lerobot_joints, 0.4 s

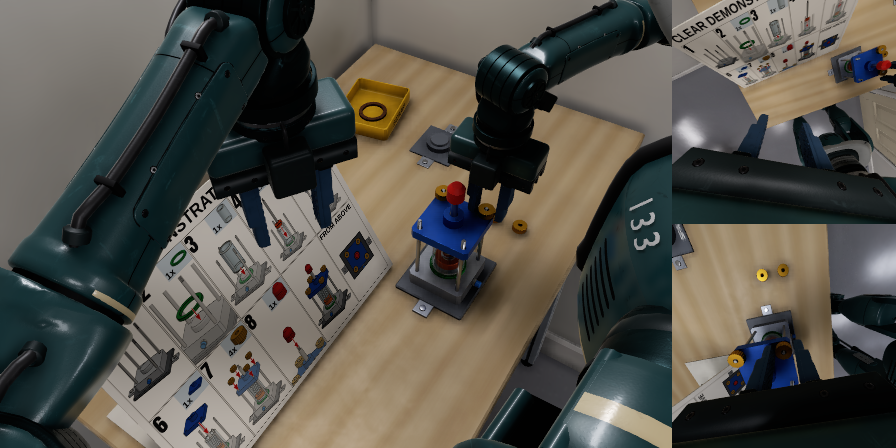R joints 64 49 -76 130 73 -96 161, 331 -163 148, 0 0 -100, -99 -11 0, 28. L joints 111 43 -81 114 114 -104 45, 365 153 388, 1 -1 -100, -50 -87 0, 44. Torso joints 496. Base. Camera 88 381 794, 46 -47 -76, -76 -64 -6
{"right_j1.pos": 64.1, "right_j2.pos": 49.4, "right_j3.pos": -76.1, "right_j4.pos": 129.7, "right_j5.pos": 73.2, "right_j6.pos": -95.5, "right_j7.pos": 161.0, "right_grip.pos": 25, "left_j1.pos": 111.2, "left_j2.pos": 43.3, "left_j3.pos": -80.6, "left_j4.pos": 113.8, "left_j5.pos": 114.2, "left_j6.pos": -104.4, "left_j7.pos": 45.2, "left_grip.pos": 40, "t1.pos": 496.5, "forward.pos": 0.0, "left.pos": 0.0, "turn_left.pos": 0.0}

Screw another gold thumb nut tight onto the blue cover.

{"right_j1.pos": 70.6, "right_j2.pos": 52.4, "right_j3.pos": -78.5, "right_j4.pos": 130.5, "right_j5.pos": 78.1, "right_j6.pos": -94.2, "right_j7.pos": 112.1, "right_grip.pos": 25, "left_j1.pos": 111.3, "left_j2.pos": 43.3, "left_j3.pos": -80.6, "left_j4.pos": 113.8, "left_j5.pos": 114.3, "left_j6.pos": -104.5, "left_j7.pos": 45.2, "left_grip.pos": 40, "t1.pos": 496.1, "forward.pos": 0.0, "left.pos": 0.0, "turn_left.pos": 0.0}
